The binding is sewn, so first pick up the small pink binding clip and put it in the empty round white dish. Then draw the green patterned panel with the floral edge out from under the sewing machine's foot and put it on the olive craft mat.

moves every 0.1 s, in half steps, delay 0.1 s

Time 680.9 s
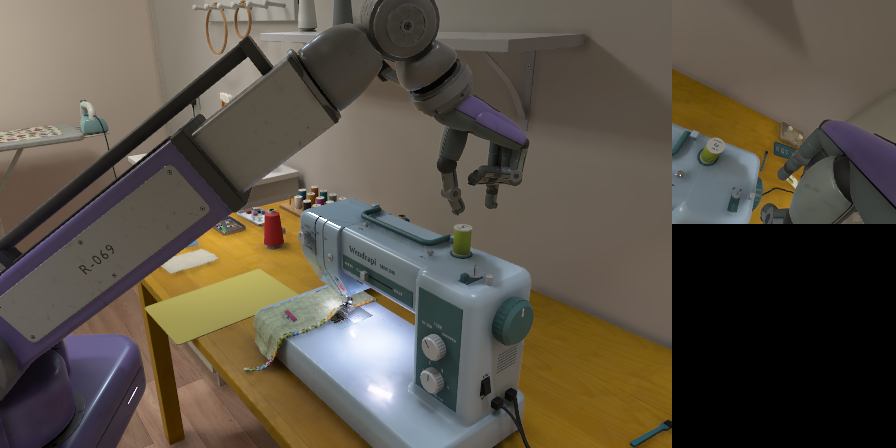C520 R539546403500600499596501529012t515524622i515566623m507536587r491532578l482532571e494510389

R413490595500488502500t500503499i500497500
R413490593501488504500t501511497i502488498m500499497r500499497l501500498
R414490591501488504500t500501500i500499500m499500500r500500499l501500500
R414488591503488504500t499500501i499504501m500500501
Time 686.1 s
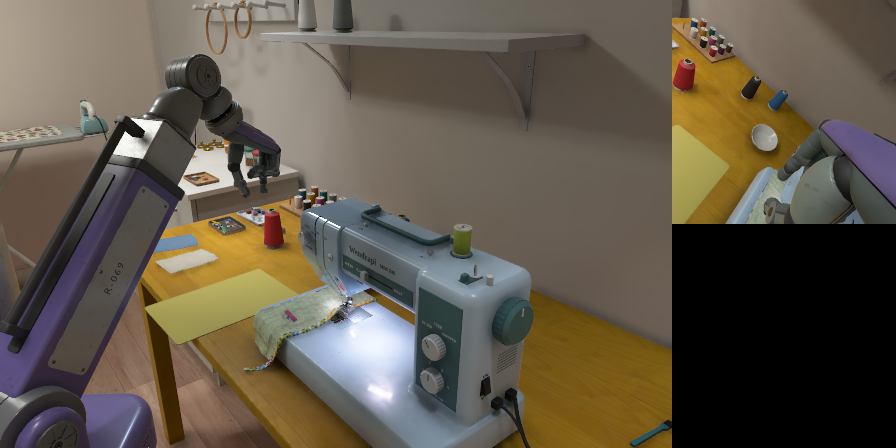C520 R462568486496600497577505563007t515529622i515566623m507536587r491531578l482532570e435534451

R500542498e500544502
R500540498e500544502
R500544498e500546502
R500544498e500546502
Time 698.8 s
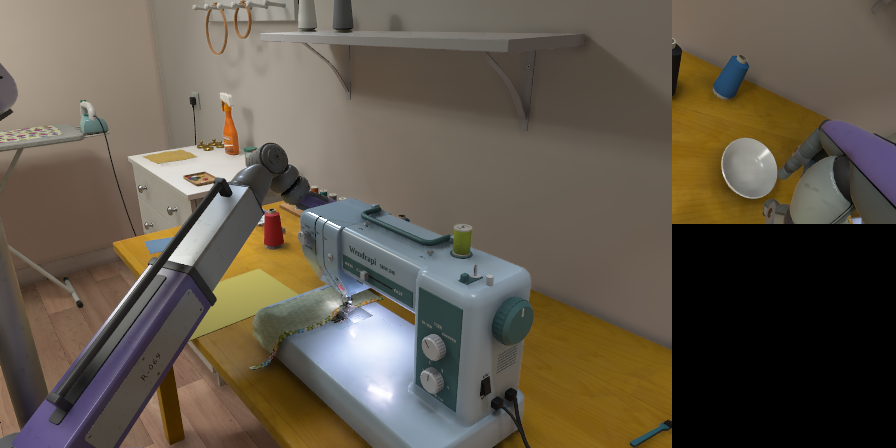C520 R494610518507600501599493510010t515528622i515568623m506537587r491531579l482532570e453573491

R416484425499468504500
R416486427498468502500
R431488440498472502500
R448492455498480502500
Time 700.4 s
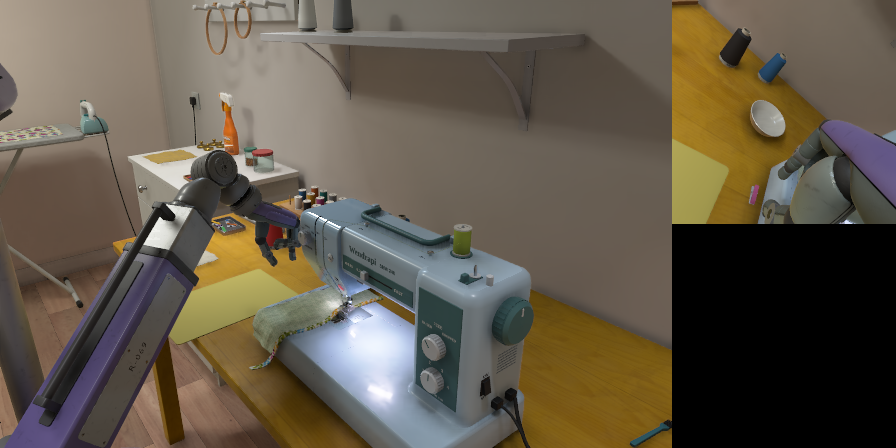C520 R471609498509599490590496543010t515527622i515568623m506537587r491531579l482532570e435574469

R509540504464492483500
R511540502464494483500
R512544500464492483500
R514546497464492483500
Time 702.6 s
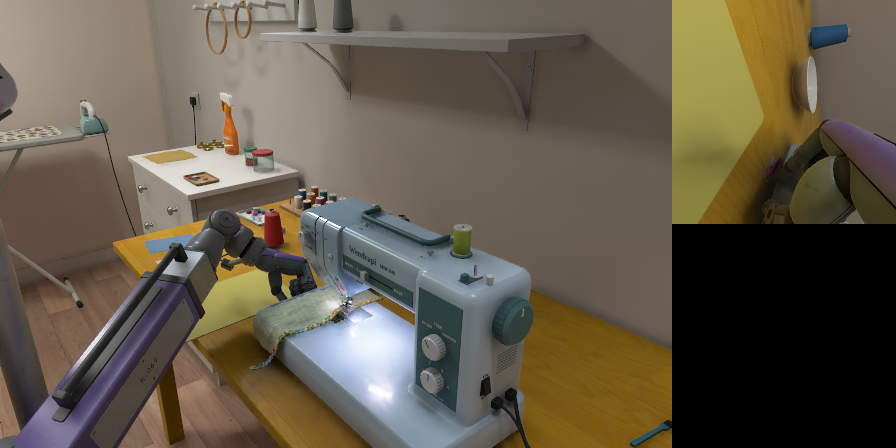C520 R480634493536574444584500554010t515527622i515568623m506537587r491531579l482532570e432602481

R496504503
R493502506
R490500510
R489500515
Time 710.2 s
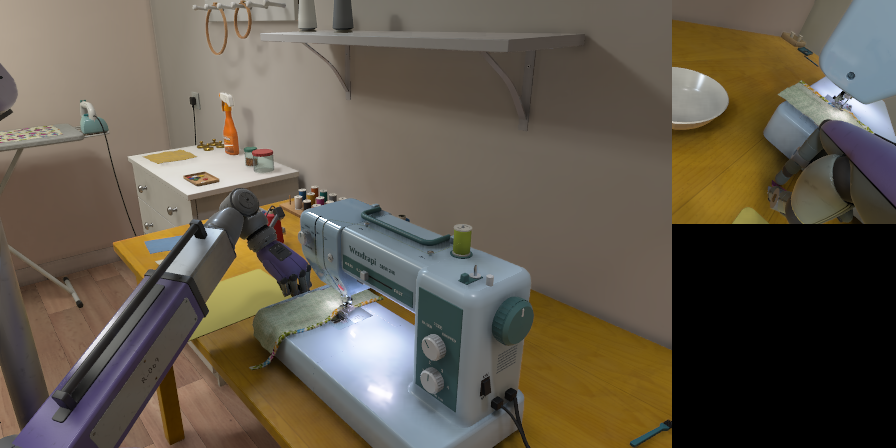C520 R479633503515598510574496433000t516541622i516560622m506535582r492529572l483531563e440594492

R503470505t499500501i500499500m500501505r500502507l499502508
R501478506t499502500i500497499
R500486502t499502500i501495499m500501505
Ri501497499
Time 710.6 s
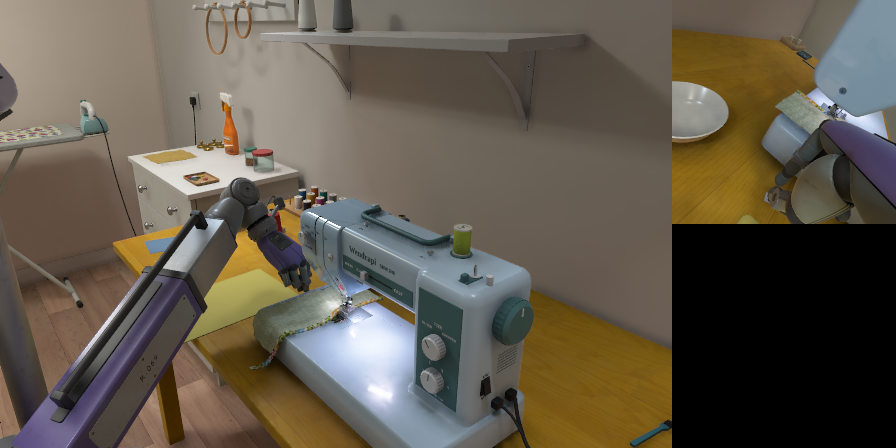C520 R480628504515598510574496433000t516541622i516558621m506536584r492531577l482532568e440590493

Ri500499500
Rt500502499l500500501
R498498498t500506498i500496499m500499500r500500498l501499499
R492500500497496505500m500498497r500499496l501499497
R484500503494490509500t500506498m500498496l501499496
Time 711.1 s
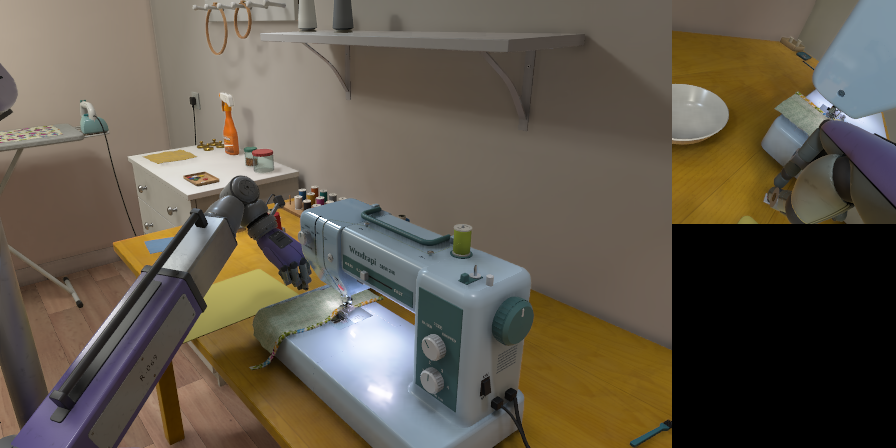C520 R479627504515598510574495433000t516541622i517555621m506536585r492531578l482532570e440590493

R476502505491482514500t500507498i501497499m500498496r500499496l501499497
R471504506489480516500m501498496r500499496l501500497
R472504504491482514500r500499496
R480502502494488509500m500498496
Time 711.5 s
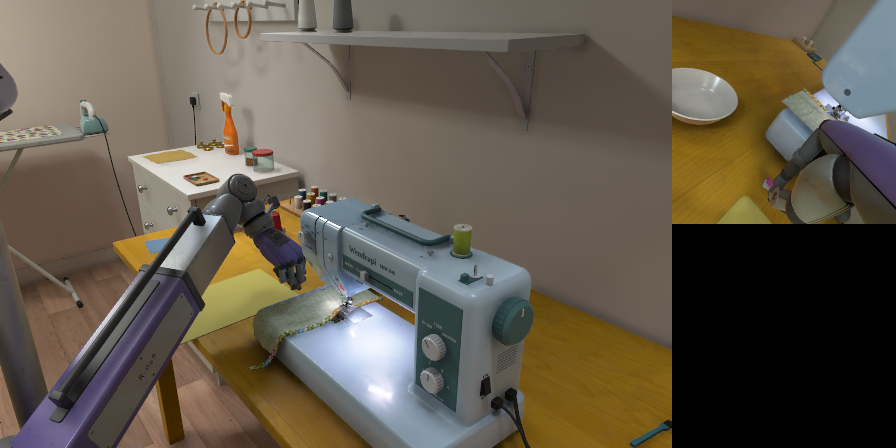C520 R475628505507600506580498441000t516542622i517553620m506536582r492530574l483531565e439589494

Rm500498497r500500497
R498500500498498502500
hold
hold
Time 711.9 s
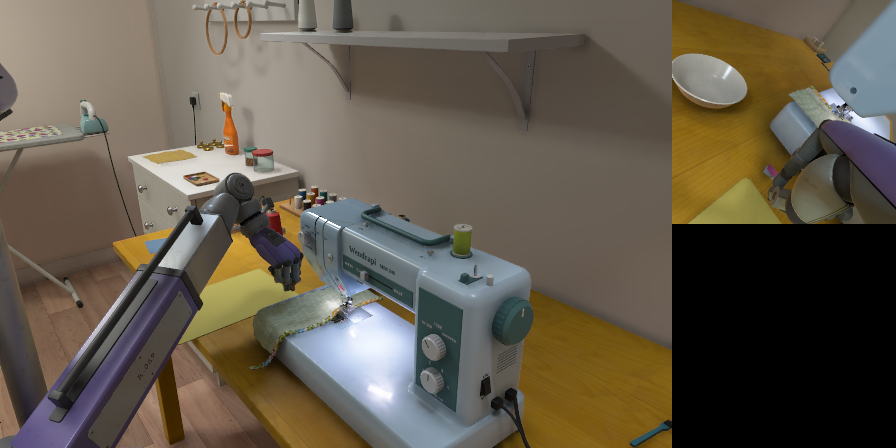C520 R472629506502600503584500445000t516542622i518554620m506535581r492530571l483531564e438588494

R500498498
Rt499503499i499501500
Rt499489503i498516503m500499499r500500499
Rt498470503i498530502m500500502r500500502l500500502
Rt498458501i499540499m500501503r499501503l500500504
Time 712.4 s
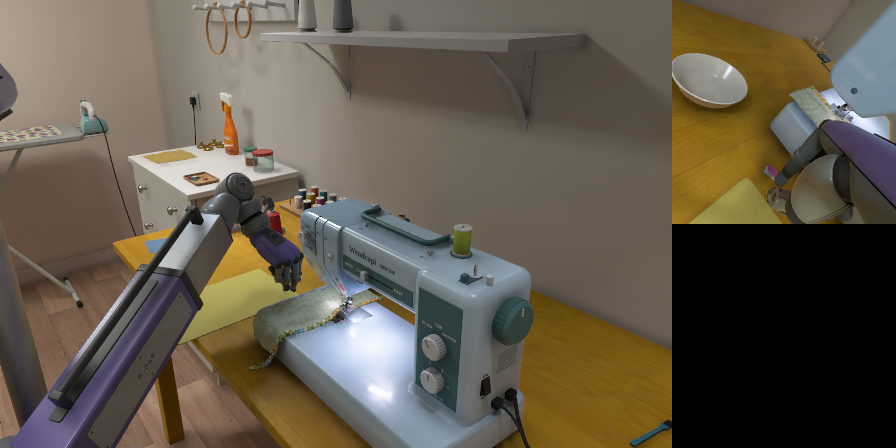C520 R472629506502600503584500445000t516537624i516562622m506535581r492530571l483531564e438588495

Rt500464499i499535496r499502504l500500505
Rt500474496i500521495m500501503r499501503l500500504
Ri500510497m500501504r500501503
Rt500493498l500501502
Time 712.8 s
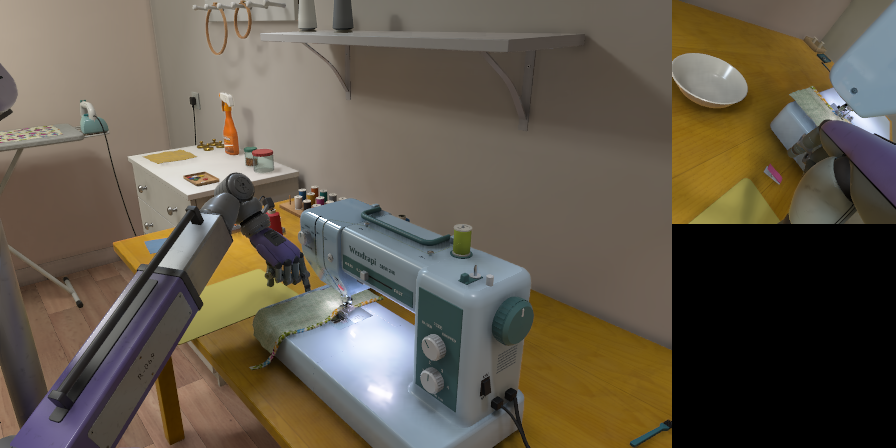C520 R472629506502600503584500445059t515495624i515601619m506536584r491531577l482531568e438588495

Rr500500501l500501502
Ri500500501l500501502
Rt500504500i500496502
Rt500508500i500493502
Rt500510500i500491503
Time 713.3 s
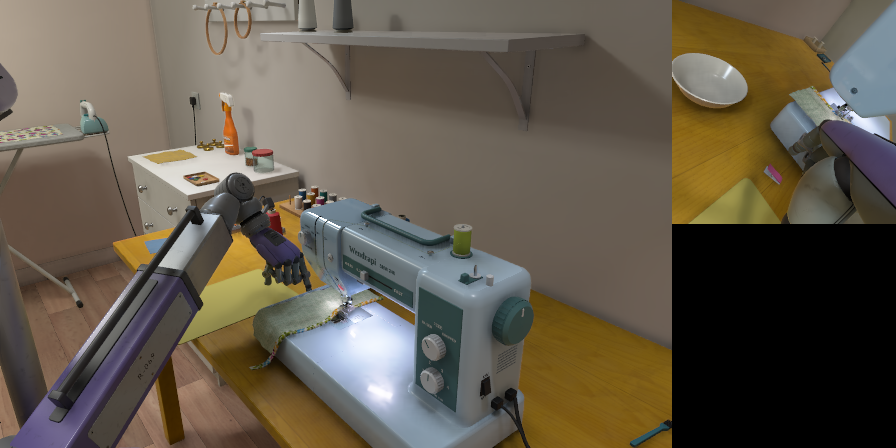C520 R472629506502600503584500445063t515491622i515603619m506536587r491532578l482532570e438588495

Rt500510499i500490502
Rt501510495i500492500
Rt500511488i500492493
Rt500510486i500491488
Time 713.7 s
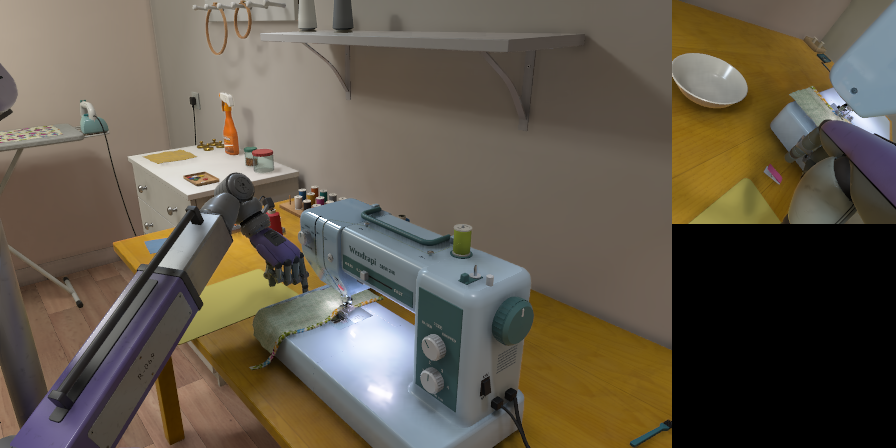C520 R472629506502600503584500445045t515504621i515591621m506536587r491532579l482532570e438588495

Rt501509489i501490485
Rt501509493i501490489
Rt501510496i501490495
Rt501510497i501490498
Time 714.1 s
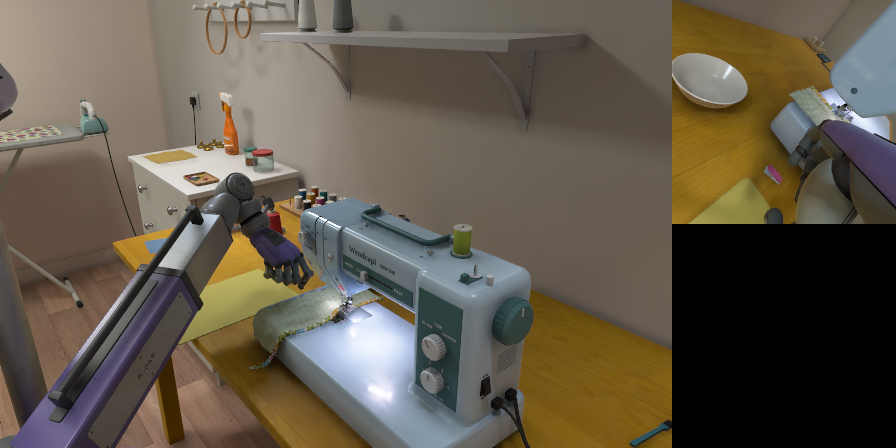C520 R472629506502600503584500445026t516517607i516579607m506536587r491532579l482532570e438588495

Rt501510498i501490499
Rt501503499i501495500
Rt500501500i500496500
Ri500498500
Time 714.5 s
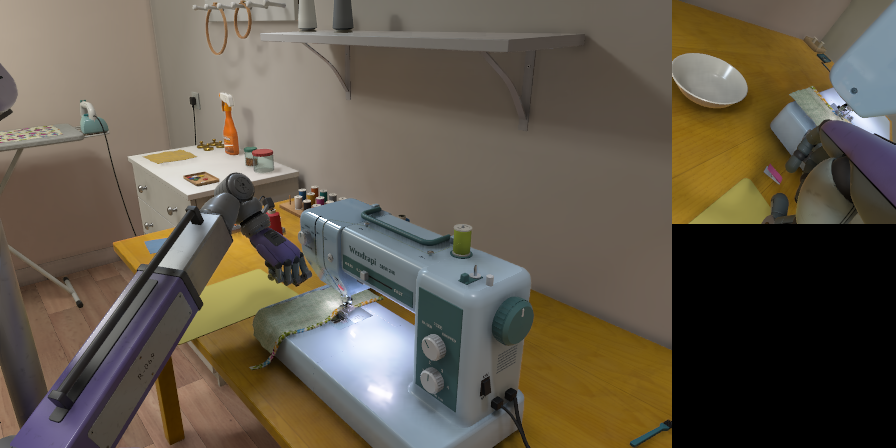C520 R472629506502600503584500445009t517528604i518568605m506536587r491532579l482532570e438588495

Rt500502500
Rt500500499
Rt500505498i501493497m500499498r500499497l501500499
R503500495t500501500i500499500m500500499r500500499l500500501
R507504494t501503500i501497499l501500500
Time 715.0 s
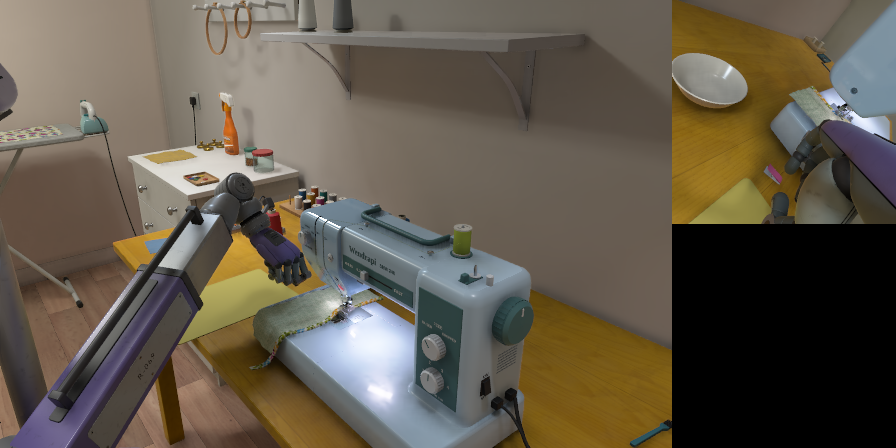C520 R472629506502600503584500445007t517529603i518565605m506536587r491531578l482532570e438588495

R511506492t500500501i499503501m500501501l500501501
R511506492m500500501
R513506491
R511506492
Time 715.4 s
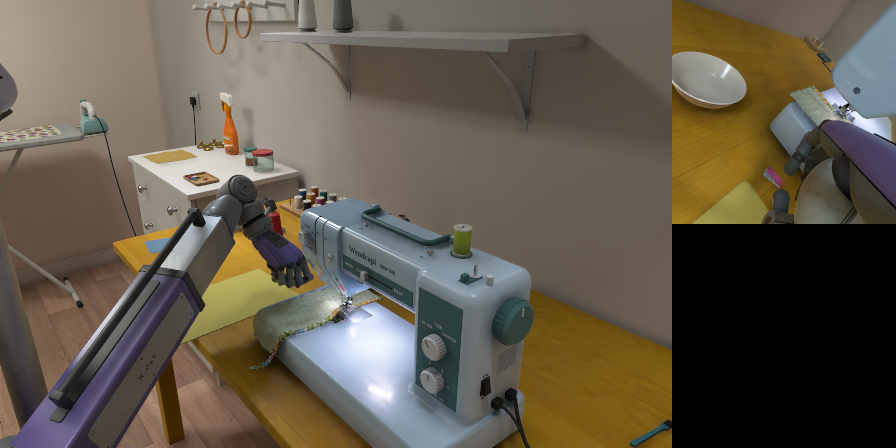C520 R474630505502600503584500445005t517531604i518564605m506536586r491532578l482532570e439589493

R509504492
R503502495
hold
hold
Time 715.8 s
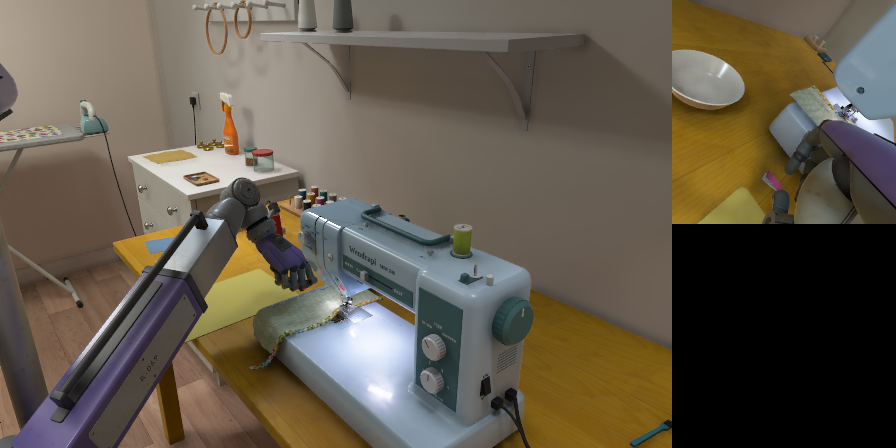C520 R476631504502600503584500445005t517530604i518565605m506536587r491532578l482533570e440590492

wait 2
Ri501498501
Ri503493502
hold
Ri502493502
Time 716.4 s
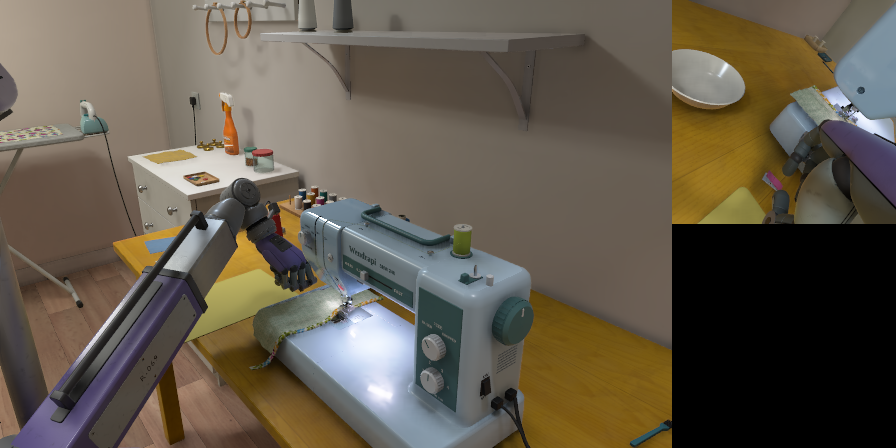C520 R476631504502600503584500445003t517530604i520561606m506536587r491532578l482533570e440590493

Ri501493501
Ri500493501
Ri500493500
Ri499493500
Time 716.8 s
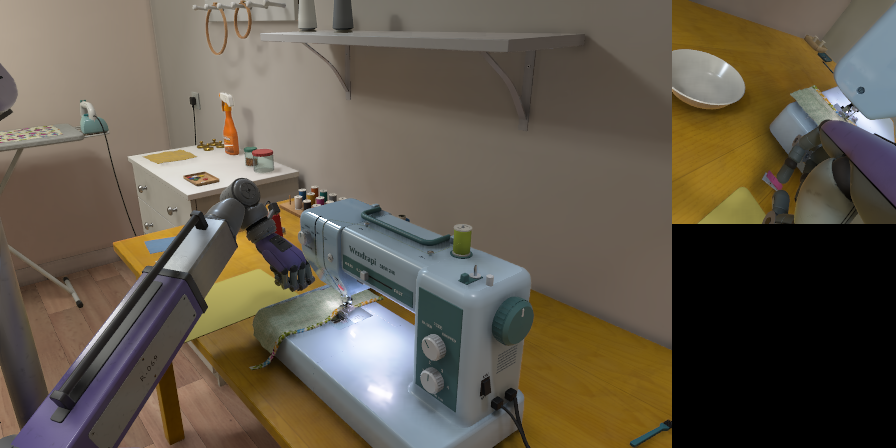C520 R476631504502600503584500445000t517530604i521552608m506536587r491532578l482533570e440590493

Ri499493500
Ri499493499
Ri500493499
Ri500493499
